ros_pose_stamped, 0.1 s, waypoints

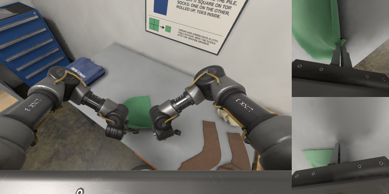R 406 -79 846, 42 -1 -91, -91 -4 -42, 2. L 406 132 851, 43 1 -90, -85 36 -40, 5. Base. Head 0 54. Camera 123 0 1562, 58 0 -81, 0 -100 0
right_pose: {position: {x: 0.4055, y: -0.0786, z: 0.8464}, orientation: {x: -0.702, y: 0.678, z: -0.157, w: 0.148}}
right_gripper: {position: 0.0022}
left_pose: {position: {x: 0.4058, y: 0.1323, z: 0.8513}, orientation: {x: -0.554, y: 0.803, z: -0.122, w: 0.181}}
left_gripper: {position: 0.0050}
base: {forward: 0.0000, left: 0.0000, turn_left: 0.000}
head: {pan: 0.001, tilt: 0.950}

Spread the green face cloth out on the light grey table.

right_pose: {position: {x: 0.4063, y: -0.0788, z: 0.8473}, orientation: {x: -0.702, y: 0.679, z: -0.158, w: 0.148}}
right_gripper: {position: 0.0000}
left_pose: {position: {x: 0.4059, y: 0.1324, z: 0.8506}, orientation: {x: -0.556, y: 0.805, z: -0.115, w: 0.174}}
left_gripper: {position: 0.0150}
head: {pan: 0.014, tilt: 0.938}
